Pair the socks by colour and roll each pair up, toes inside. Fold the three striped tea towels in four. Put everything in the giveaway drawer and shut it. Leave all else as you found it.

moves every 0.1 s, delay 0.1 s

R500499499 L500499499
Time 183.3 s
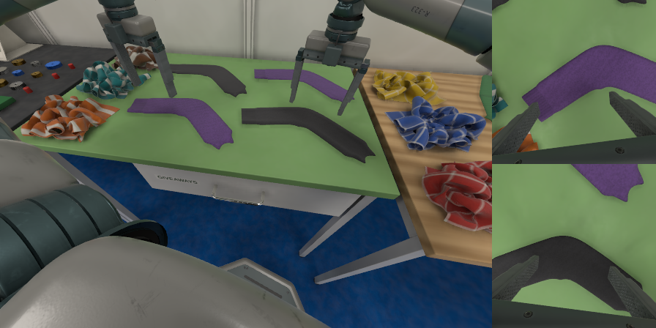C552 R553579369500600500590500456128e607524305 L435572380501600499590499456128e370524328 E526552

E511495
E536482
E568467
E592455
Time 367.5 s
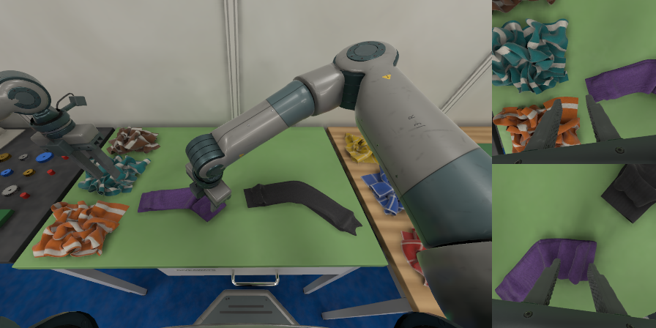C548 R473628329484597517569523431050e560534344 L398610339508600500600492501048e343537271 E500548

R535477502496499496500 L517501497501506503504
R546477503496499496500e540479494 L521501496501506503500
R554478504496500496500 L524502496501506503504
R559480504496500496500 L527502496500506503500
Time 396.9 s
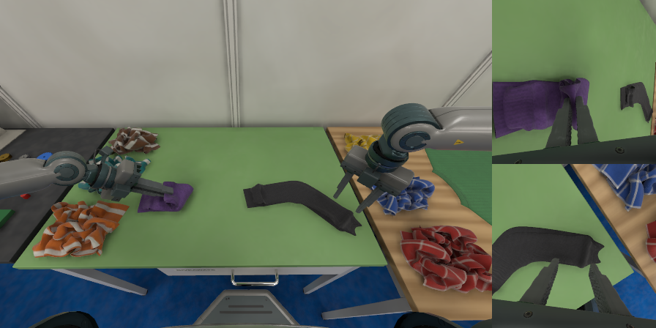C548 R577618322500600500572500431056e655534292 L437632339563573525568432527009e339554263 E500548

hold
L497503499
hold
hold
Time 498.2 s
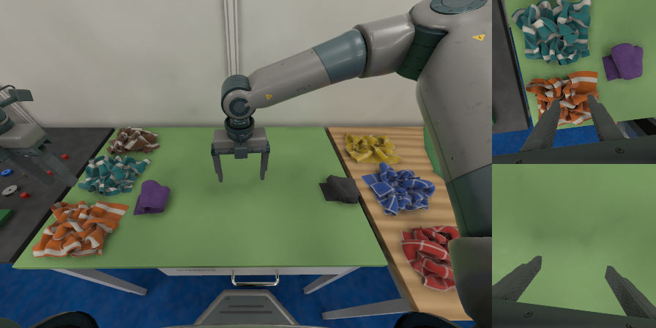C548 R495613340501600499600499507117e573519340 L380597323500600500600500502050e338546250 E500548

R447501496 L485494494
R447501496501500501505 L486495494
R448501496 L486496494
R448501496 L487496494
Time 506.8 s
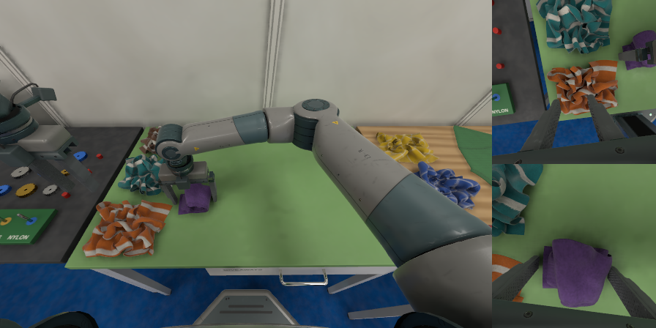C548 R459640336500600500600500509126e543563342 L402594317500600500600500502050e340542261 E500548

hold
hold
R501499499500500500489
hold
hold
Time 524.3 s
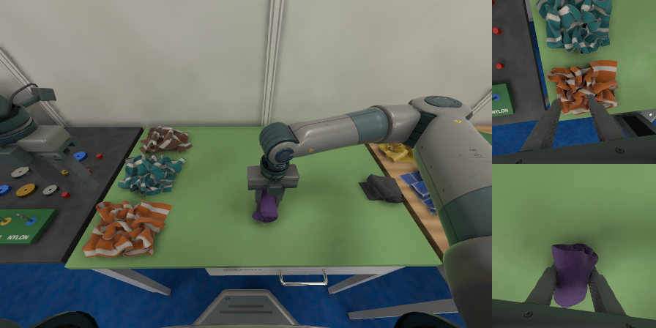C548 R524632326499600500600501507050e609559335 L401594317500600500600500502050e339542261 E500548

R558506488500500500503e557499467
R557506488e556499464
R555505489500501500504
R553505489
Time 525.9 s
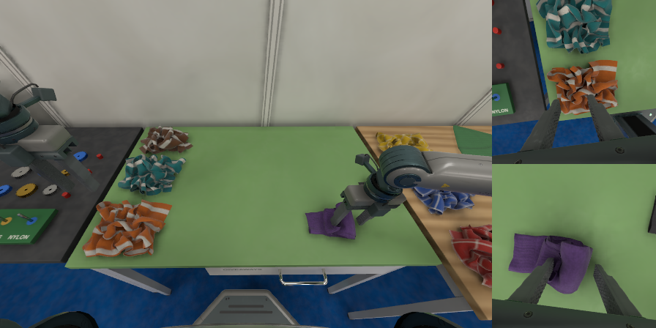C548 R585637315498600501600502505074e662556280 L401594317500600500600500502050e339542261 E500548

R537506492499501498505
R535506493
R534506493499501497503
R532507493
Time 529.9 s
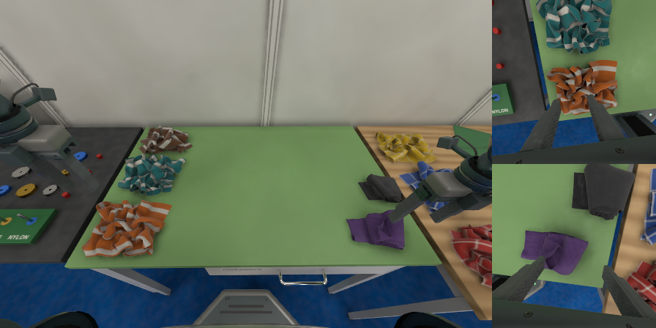C548 R617617309500600500600500501106e670550243 L401593317500600500600500502050e339542261 E500548

R500510499501506506480
R500514499501508508500
R500515499501509509490
R500515499501510510500
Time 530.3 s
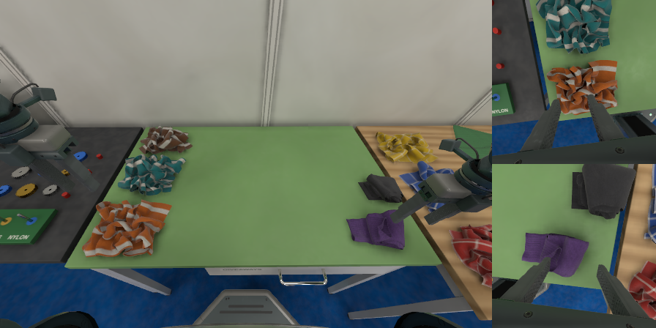C548 R617620310494600501600506495076e671551239 L401593317500600500600500502050e339542261 E500548

R500515500502510510490e500504481 Le500499501
R500515500502510510500
R500514500502509509500
R500511500501507507500
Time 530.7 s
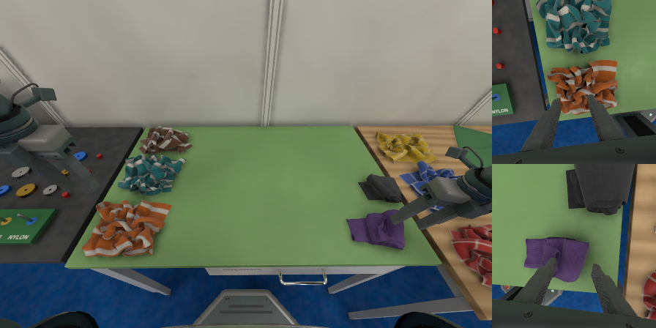C548 R617624310485599503598516486066e670551235 L401594317500600500600500502050e339542261 E500548

hold
hold
R500500499
hold
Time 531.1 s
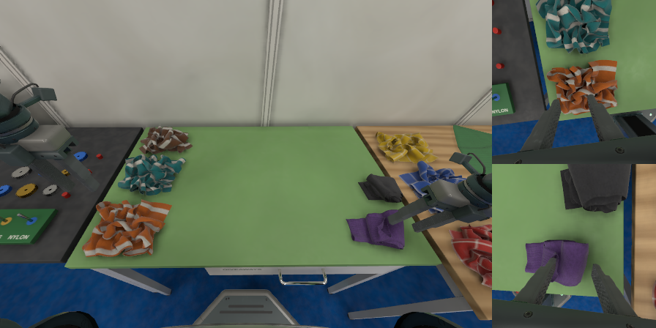C548 R617627310479598505596522480066e670552232 L401594317500600500600500502050e339542261 E500548

hold
R500503499
R500506499
R500509499
R500510499
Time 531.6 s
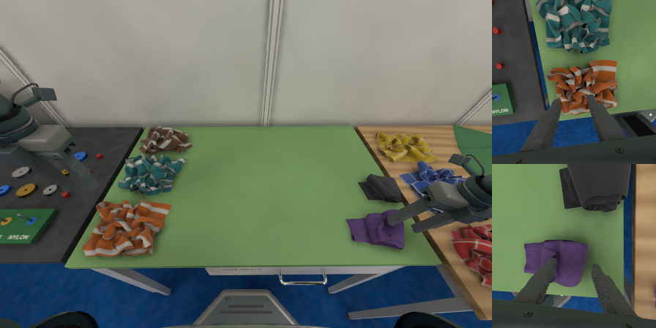C548 R617629310479598504596522480066e670552232 L401593317500600500600500502050e339542261 E500548

R500510499
R500510499
R500509499
R499509499500501500500
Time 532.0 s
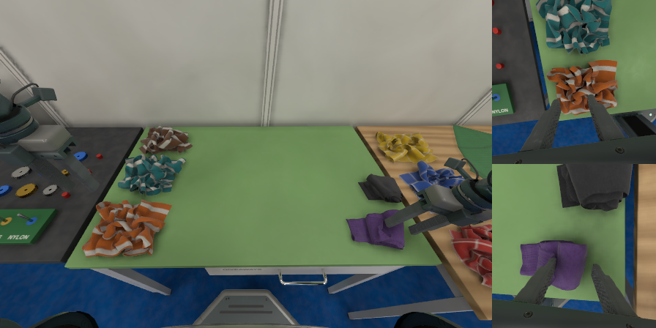C548 R617632310479598505596522480066e670552233 L401593317500600500600500502050e339542261 E500548

R499508499
R500507499
R500507499
R500506499
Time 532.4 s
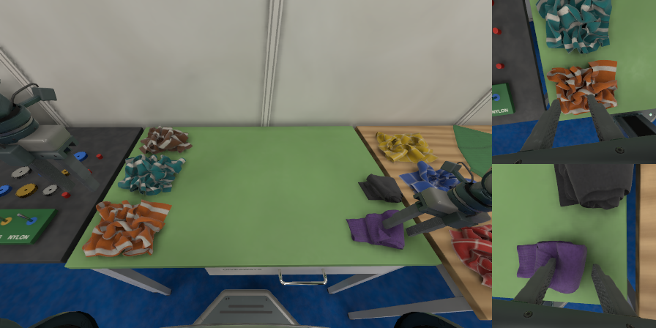C548 R617635310479598505595522479066e670552233 L401594317500600500600500502050e339542261 E500548

R500506499
R500506499
R499506499
R499505499
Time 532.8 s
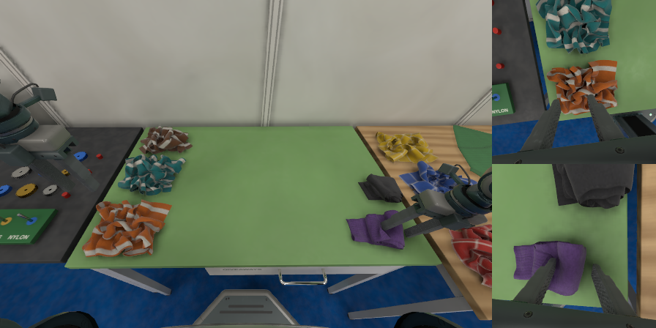C548 R617637310479598505595522479066e670552234 L401594317500600500600500502050e339542261 E500548

hold
R500502499
hold
hold
hold
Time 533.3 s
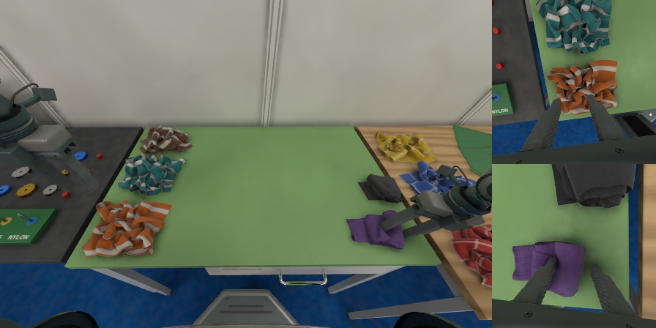C548 R617638310478598505595522479066e670552234 L401594317500600500600500502050e339542262 E500548

R500502499500500499500
hold
R501502500
R500502500500499500491
R497501500501499502500
R495501501501500505482
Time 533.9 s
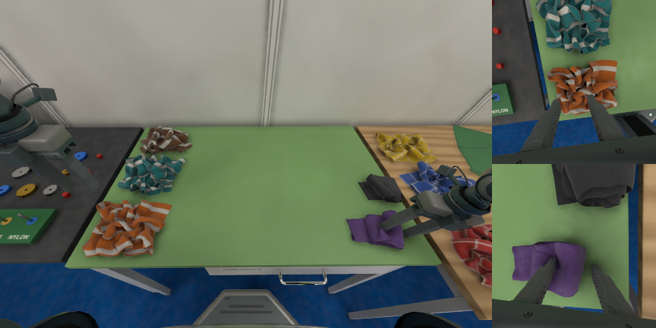C548 R617638310478598505595522480057e671552234 L401594317500600500600500502050e339542262 E500548

R494500500501500507500
R494500500501500506490
R494499500501500504500
R494499501501500502490
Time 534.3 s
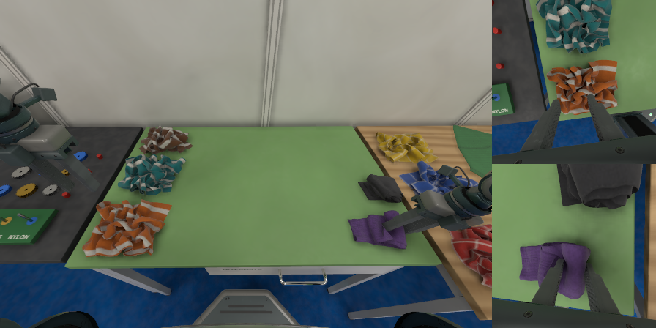C548 R615638310472596506594529480037e670552233 L401594317500600500600500502050e339542262 E500548

R493498501
R493499501500500500490
R493498500
R494499500500500500490
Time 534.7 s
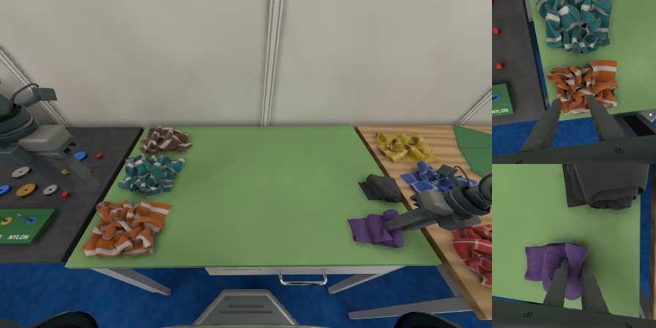C548 R613637311470595507593530481020e670552233 L401594317500600500600500502050e339542262 E500548

R496500500500500500490
R498500499500500500493
R499500499500500500494
R499501499500500500495
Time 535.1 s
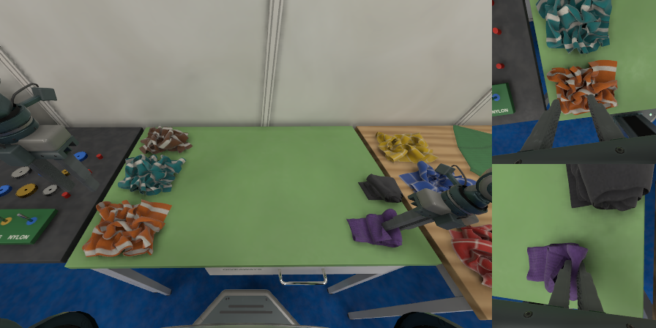C548 R612637311470595507593530481011e670552234 L401594317500600500600500502050e339542262 E500548

R499501499500500500494
R499501499500500500495
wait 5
R499499498499501497500
R499497498498501494500
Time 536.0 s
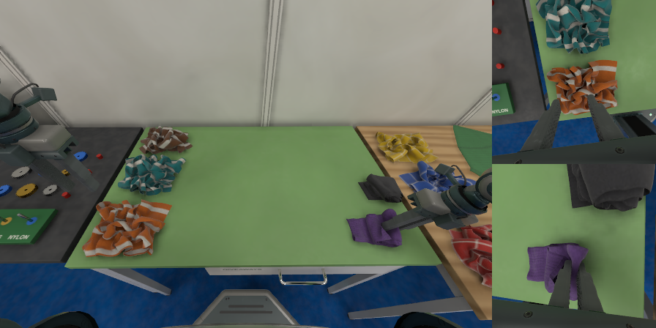C548 R612637311471595507593530481010e670552234 L401594317500600500600500502050e339542262 E500548

R500496498497501492500
R501496499497501492500
R504497498498501493500
R507498497499500494500
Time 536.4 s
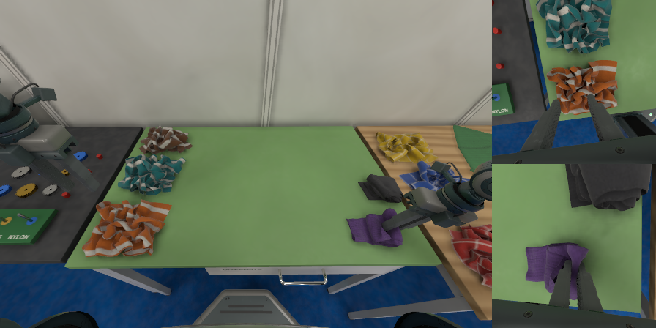C548 R612636311478597504595523479010e671552237 L401594317500600500600500502050e339542261 E500548

R512499496499500495500
R517500495499500495500
R523500494499500495500
R525500494499500496500
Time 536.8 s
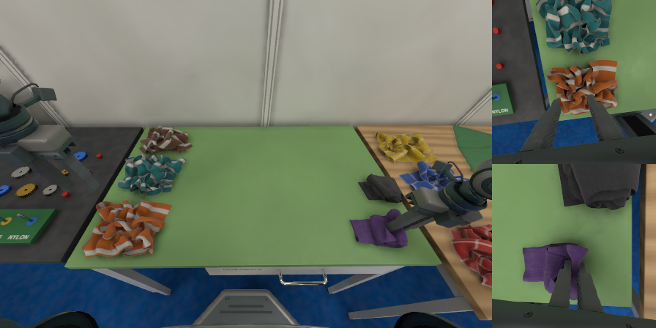C548 R616635310484599503596516479010e671552236 L401593317500600500600500502050e339542261 E500548

R520499495499500497500
hold
hold
hold
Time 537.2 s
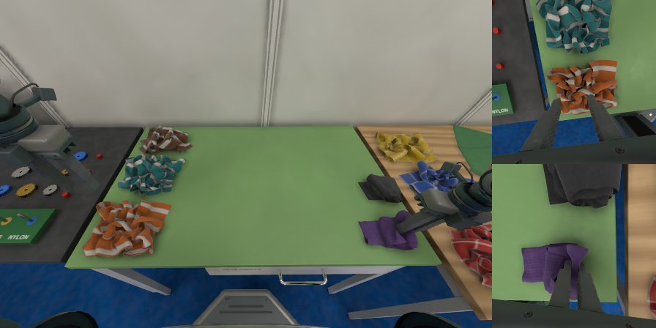C548 R621635309486599503597514479010e670551234 L401593317500600500600500502050e339542262 E500548

R501500499
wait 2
R500499499500500498500
R500498499500500497500
R499497500500499496500
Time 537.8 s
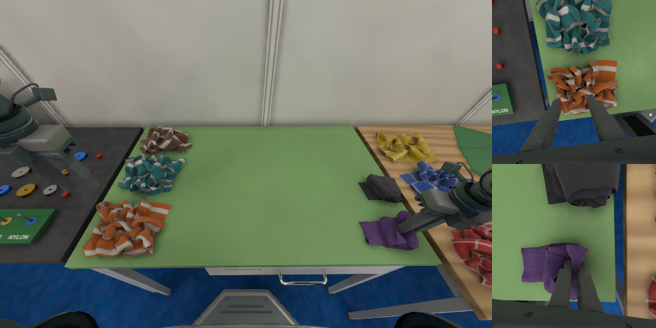C548 R622635309487599502597513479010e670551234 L401594317500600500600500502050e339542262 E500548

R498496500500499496500
R497495500499499495500
R497493500499499494500
R495490500498499491500
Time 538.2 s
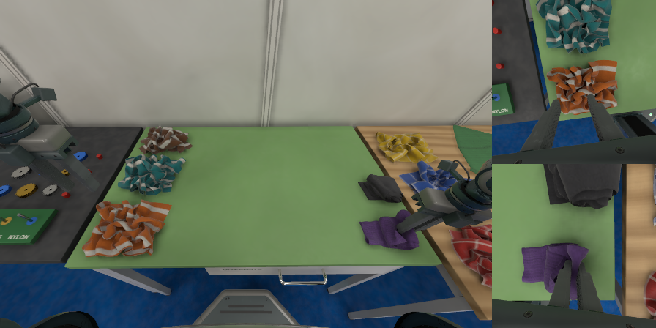C548 R621634309492600502598508480010e671551237 L401593317500600500600500502050e339542262 E500548

R492487500497498487500
R487483501497498484500
R483480502497497482500
R481480502497497481500
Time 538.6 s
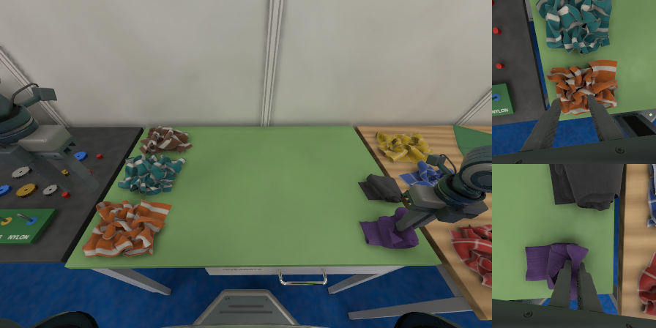C548 R617629309508600499598492482010e670552249 L401593317500600500600500502050e339542262 E500548

R481483502497497481500
R482489502497498482500
R483494502497498483500e481502569
R483497502498497484500
